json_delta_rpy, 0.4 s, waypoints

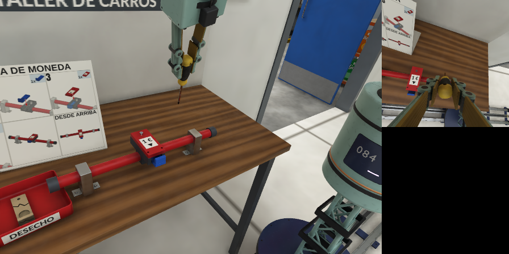R 566 -412 1163, -22 -34 -91, -97 -1 24, 32. Base. Camera 980 128 1420, -55 -63 -55, -80 59 12

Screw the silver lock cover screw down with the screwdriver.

{"arm": {"position": {"x": 78.4, "y": -41.0, "z": -19.3}, "rotation": {"roll": 16.5, "pitch": -10.5, "yaw": 2.6}, "grip": 0.00}, "base": {"forward": 0.1, "left": 0.0, "turn_left": 0.0}}
